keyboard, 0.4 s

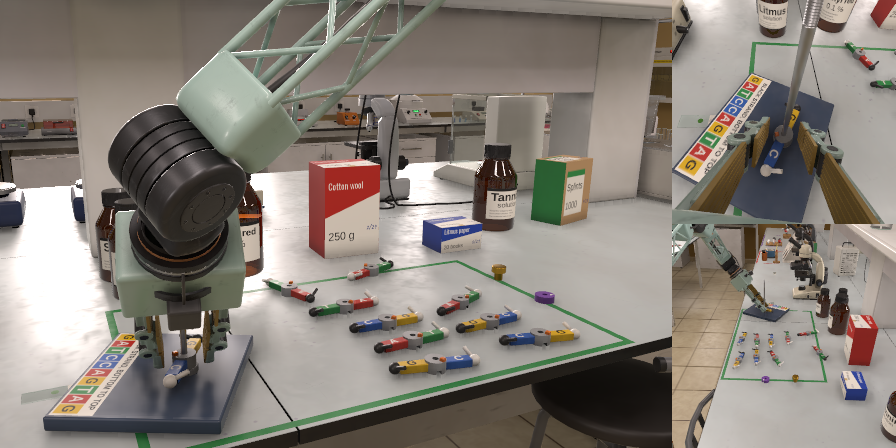R -191 339 711, -18 76 63, 96 0 27, 49. Base. Camera 1296, 0 24 97, 100 -1 0

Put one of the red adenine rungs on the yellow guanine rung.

> d18 r36 s30 k1 q12 l3
